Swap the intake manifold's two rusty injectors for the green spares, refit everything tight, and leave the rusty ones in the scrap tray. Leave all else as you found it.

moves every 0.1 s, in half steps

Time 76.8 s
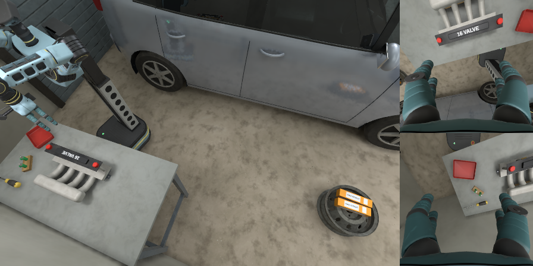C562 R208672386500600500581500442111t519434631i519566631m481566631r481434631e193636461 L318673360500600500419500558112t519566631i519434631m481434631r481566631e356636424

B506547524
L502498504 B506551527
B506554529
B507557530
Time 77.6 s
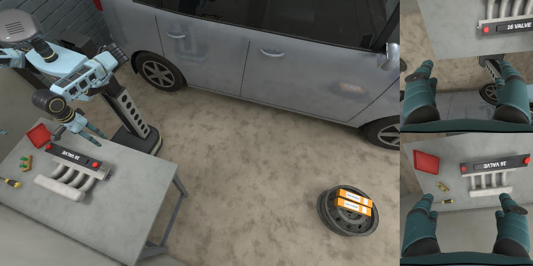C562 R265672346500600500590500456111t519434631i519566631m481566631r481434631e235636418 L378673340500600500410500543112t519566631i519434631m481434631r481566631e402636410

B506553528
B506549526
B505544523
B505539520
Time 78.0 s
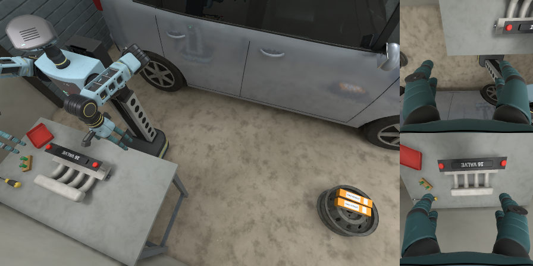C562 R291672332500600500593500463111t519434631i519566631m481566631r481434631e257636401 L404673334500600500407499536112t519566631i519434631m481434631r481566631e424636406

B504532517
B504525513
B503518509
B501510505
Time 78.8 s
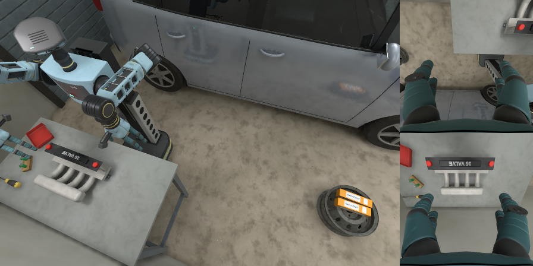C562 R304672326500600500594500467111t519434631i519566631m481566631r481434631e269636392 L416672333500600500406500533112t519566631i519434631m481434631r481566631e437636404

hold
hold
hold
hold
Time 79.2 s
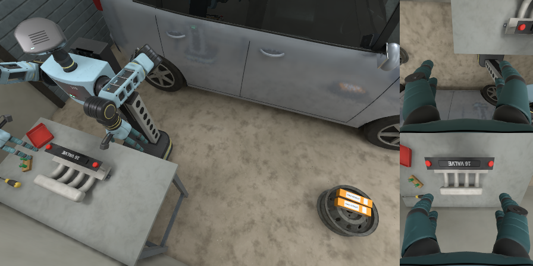C562 R305672326500600500594500467111t519434631i519566631m481566631r481434631e270636392 L417673332500600500406500533112t519566631i519434631m481434631r481566631e437636404

hold
hold
hold
hold
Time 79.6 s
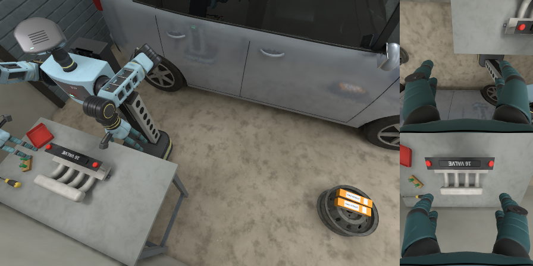C562 R304672326500600500594500467111t519434631i519566631m481566631r481434631e270636392 L417673332500600500406500533112t519566631i519434631m481434631r481566631e437636404

hold
R499500502498500499500
R499504497494500499500
R502512489490500496500
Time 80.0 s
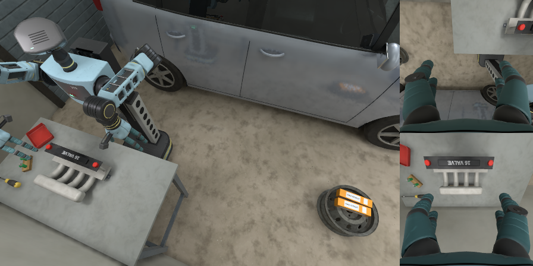C562 R304673325500600499594499467111t519434631i519566631m481566631r481434631e270636392 L417673333500600500406500533112t519566631i519434631m481434631r481566631e437636404

R506518480486502496500
R510524473483502494500e492498502
R511528467478502491500e490496505
R513532464474502488500e484494507
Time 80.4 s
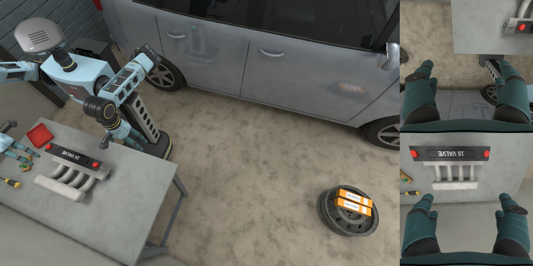C562 R307677320504599488594492466111t519434631i519566631m481566631r481434631e268635392 L417673332500600500406500533112t519566631i519434631m481434631r481566631e437636404

R516536460469502485500e479496508
R519540458466502483500e476496508
R523542456463500479500e472496511
R527542458461500476500e469494511
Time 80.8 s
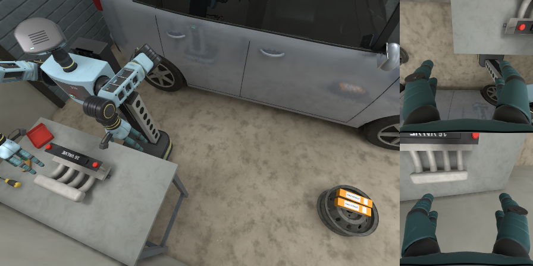C562 R311684312514594470592477469111t519434631i519566631m481566631r481434631e264635394 L417673332500600500406500533112t519566631i519434631m481434631r481566631e437636404

R529540461460500470500e467494515
R533538471459498464500e464494515
R535534482459498460500e461494518
R538530493458498455500e459496519
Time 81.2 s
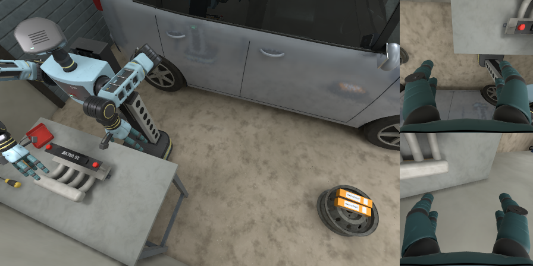C562 R317690306532581450585452477111t519434631i519566631m481566631r481434631e258633396 L417673332500600500406500533112t519566631i519434631m481434631r481566631e437636404

R539520506459498448500e457498520
R540502518458498438500
R545472530459496427500
R554430546460490409500e439516518
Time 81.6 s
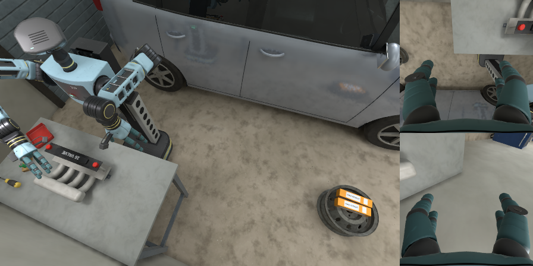C562 R325689308557551435562422493111t519434631i519566631m481566631r481434631e251633400 L417673332500600500406500533112t519566631i519434631m481434631r481566631e437636404

R560388559468478400500e433528512
R561364572481462403500e434536508
R554360583492448415500e439542504
R540376594500438432500e442544502
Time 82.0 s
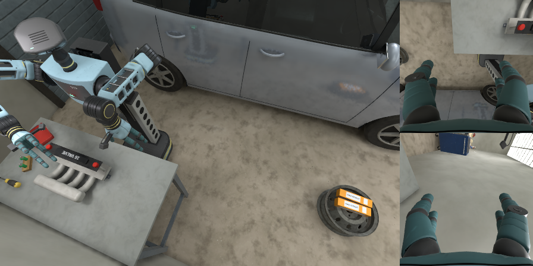C562 R335667319584506446513401509111t519434631i519566631m481566631r481434631e241637402 L417673333500600500406500533112t519566631i519434631m481434631r481566631e437636404

R523396602509432449500e448542503
R506422610516430467500e453540503
R491454612523430486500e455540507
R476486610528434504500e458542507
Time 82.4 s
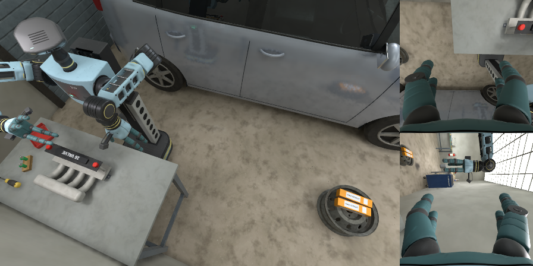C562 R336654337598493481492400499111t519434631i519566631m481566631r481434631e233644403 L417673332500600500406500533112t519566631i519434631m481434631r481566631e437636404

R462518601531438522500e460542508
R451548592530446538500e462544507
R441574583525454554500e465546506
R432596575518462566500e467548508
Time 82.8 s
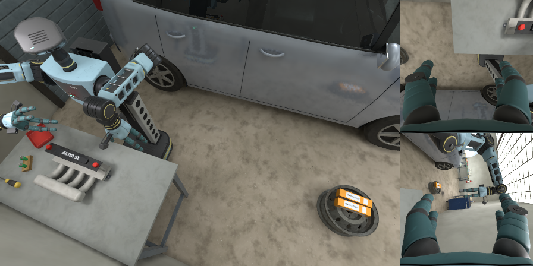C562 R328662353598515512516403484111t519434631i519566631m481566631r481434631e226651405 L417673332500600500406500533112t519566631i519434631m481434631r481566631e437636404

R421612569511468573500e468552506
R412624561500472578500e471550505
R402628551490474579500e473552505
R393626539483476579500e478550505
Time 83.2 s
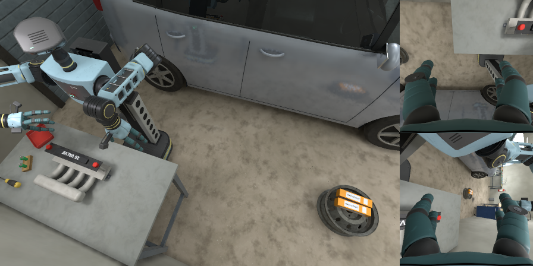C562 R314684363580554526558419491111t519434631i519566631m481566631r481434631e220659406 L417673333500600500406500533112t519566631i519434631m481434631r481566631e437636404

R386618523481482580500e481550504
R381604508480488577500e482548505
R380588495478494573500e484546507
R380574488477500571500e486542508
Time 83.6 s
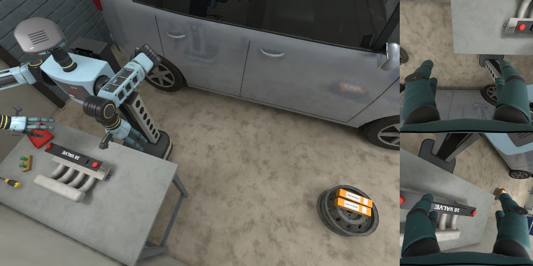C562 R293702364549584522586449504111t519434631i519566631m481566631r481434631e217668408 L417673332500600500406500533112t519566631i519434631m481434631r481566631e437636404

R384558481477508566500e487538509
R390542480479512560500e489532510
R401530480481514552500e493526507
R412520482483516546500e493524507
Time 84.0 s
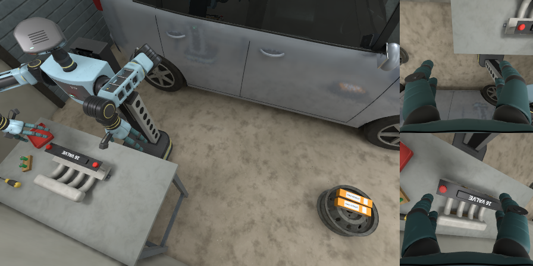C562 R275709360520598509598480503111t519434631i519566631m481566631r481434631e214674410 L417673333500600500406500533112t519566631i519434631m481434631r481566631e437636404

R424512485485516538500e494524506
R436506488487514532500e497516505
R450504492490512524500e497512505
R467502496494508517500e499506502
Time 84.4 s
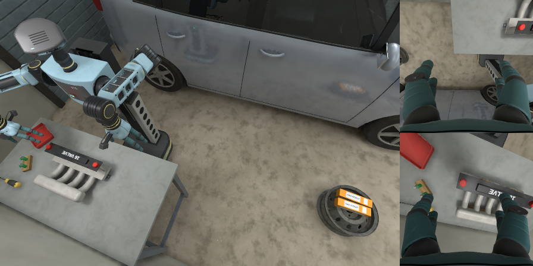C562 R265711358503600501600497496111t519434631i519566631m481566631r481434631e213677411 L417673332500600500406500533112t519566631i519434631m481434631r481566631e437636404

R481500500e501502498
Re501502498
hold
hold
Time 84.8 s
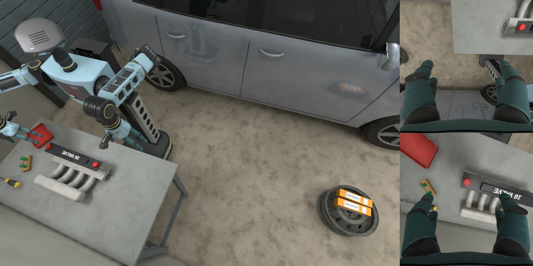C562 R263711357500600501600500494111t519434631i519566631m481566631r481434631e213677411 L417673332500600500406500533112t519566631i519434631m481434631r481566631e437636404

hold
hold
hold
hold
R500498504
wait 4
L501504503499502502500
L505514503501506506500
L511532502503514511500e529532492
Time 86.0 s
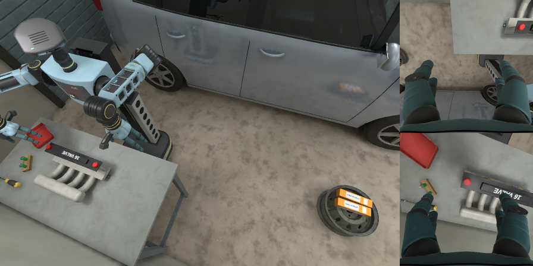C562 R263711358500600501600500494111t519434631i519566631m481566631r481434631e213677411 L417673333499600500406499534112t519566631i519434631m481434631r481566631e437637404

L513552499505522518500e544554483
L509574494507532523500e553580472
L495594490506544528500e555602457
L468608483505558529500e550622439
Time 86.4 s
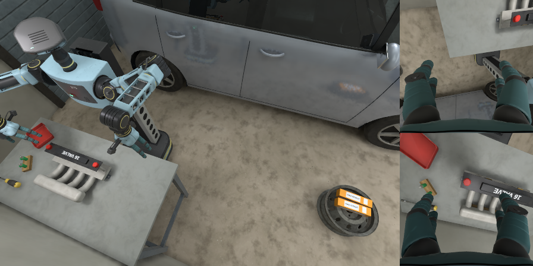C562 R263711358500600501600500494111t519434631i519566631m481566631r481434631e213677411 L418685332487599505414486549112t519566631i519434631m481434631r481566631e446649401

L437614477502574530500e537630419
L399612472499588528500e517636397
L363602473494600525500e493628380
L334584478489608521500e465618364
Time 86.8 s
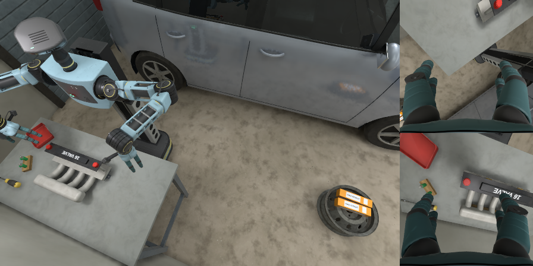C562 R263711357500600501600500494111t519434631i519566631m481566631r481434631e213677411 L404704327475596515449474582112t519566631i519434631m481434631r481566631e450671385

Re502500501 L315562486482614514500e438594357
L308540497476618508500e415566357
L309520510471616501500e396534364
L322504520467610496500e387512379
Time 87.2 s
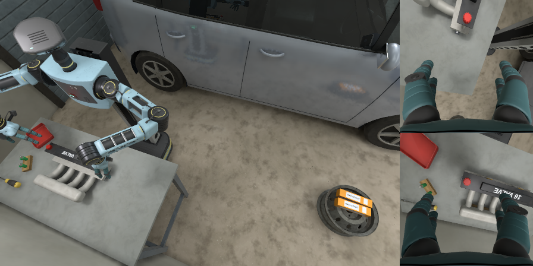C562 R263711357500600501600500494111t519434631i519566631m481566631r481434631e213677411 L374713324481596519514483598112t519566631i519434631m481434631r481566631e439684361

L343492529466602490500e391490399
L369488531467588489500e396478421
L396488529470572488500e411474439
L425488526476556490500e430470461
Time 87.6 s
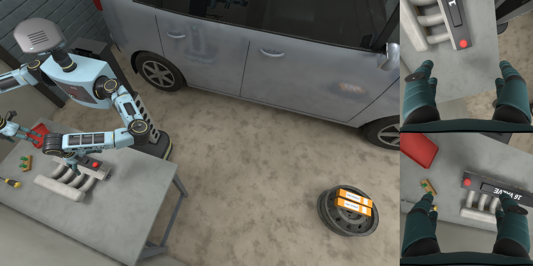C562 R263711358500600501600500494111t519434631i519566631m481566631r481434631e213677411 L350712328496600507562497578112t519566631i519434631m481434631r481566631e421682346

L452494520483538494500
L475496513
hold
L499498502500502500500
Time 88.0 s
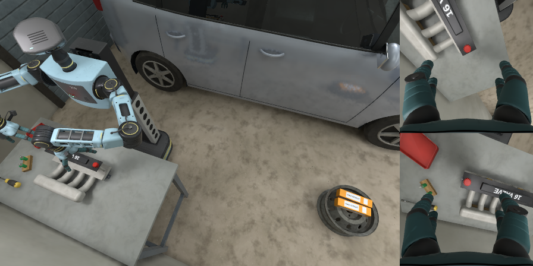C562 R263711358500600501600500494111t519434631i519566631m481566631r481434631e213677411 L343711330500600500575500567112t519566631i519434631m481434631r481566631e415679343

hold
hold
hold
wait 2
L502498504
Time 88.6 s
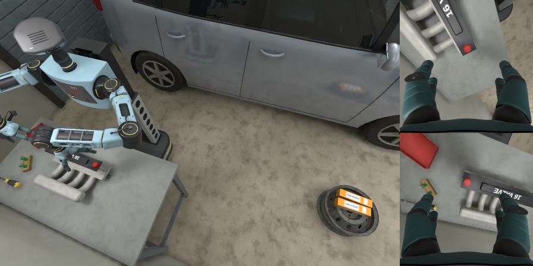C562 R263711358500600501600500494111t519434631i519566631m481566631r481434631e213677411 L344711330500600500575500566112t519566631i519434631m481434631r481566631e415679343

L501498506
hold
hold
hold
R501502503t500508500i500492500m500492500r500508500 L501502503t500492500i500508500m500508500r500492500
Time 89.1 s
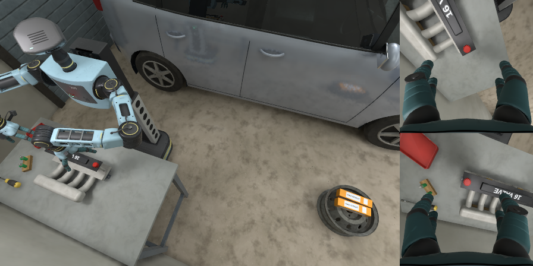C562 R263711358500600501600500494111t519434631i519566631m481566631r481434631e213677411 L344711330500600500575500566112t519566631i519434631m481434631r481566631e415679343

R501504503t500512500i500488500m500488500r500512500e498494503 L502504501t500488500i500512500m500512500r500488500e505492503
R501506503t500511500i500489500m500489500r500511500e499490506 L502506501t500489500i500512500m500512500r500488500e504490500
R501508503t500511500i500489500m500489500r500511500e499488506 L501508503t500489500i500511500m500511500r500489500e506490501
R501512503t500511500i500489500m500489500r500511500 L501512503t500489500i500511500m500511500r500489500e503494502
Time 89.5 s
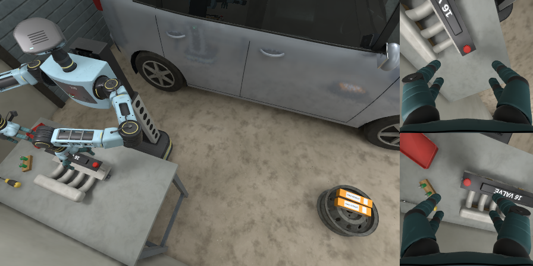C562 R263712358500600501600500494086t519449631i519552632m481552632r481448632e213676412 L344712330500600500575500566086t519551631i519448631m481448631r481552631e416678343

R501516503t500511500i500489500m500489500r500511500 L501516503t500489500i500511500m500511500r500489500e502500501
R499518502497500501500t500511500i500489500m500489500r500511500 L501520503t500489500i500511500m500511500r500489500
R499522502t500511500i500489500m500489500r500511500 L501522503t500489500i500511500m500511500r500489500
R501526503t500511500i500489500m500489500r500511500 L501526503t500489500i500511500m500511500r500489500
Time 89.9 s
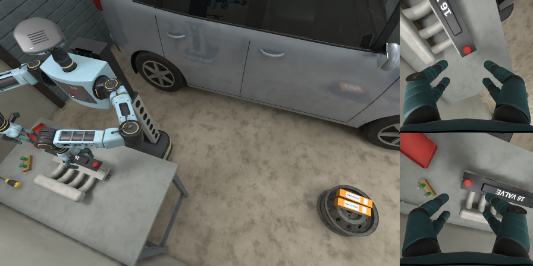C562 R263716358500600500600500494059t519463631i519539632m481539632r481461632e212676413 L344716330500600500575500566059t519537631i519461632m481461632r481539631e417678343

R502530501t500510500i500489500m500489500r500511500 L501528503t500490500i500511500m500511500r500489500
R502532501t500505500i500495500m500495500r500505500 L501532503t500495500i500505500m500505500r500495500
R502534501t500503499i500494499m500494499r500505499 L502536501t500497500i500505500m500505500r500495500
R501536503t500504499i500494499m500494499r500506499 L500536500t500496499i500506499m500506499r500494499
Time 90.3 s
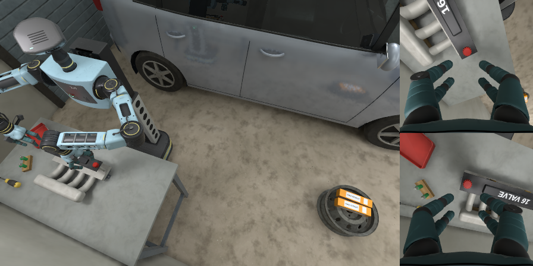C562 R263721357500600500600500494043t519471631i519531631m481531631r481469631e212679413 L344721330500600500575500566044t519529631i519469632m481469632r481531632e417681344

R501538503t500510498i500485497m500485497r500515497 L499538502t500490497i500515496m500515496r500485496
R501536503t500503499i500495499m500495499r500505499 L501534503t500499500i500502500m500502500r500498500
R501534503t500497501i500502501m500502501r500498501 L501534503t500503501
R501530503i500506501m500506501r500494501 L501530503
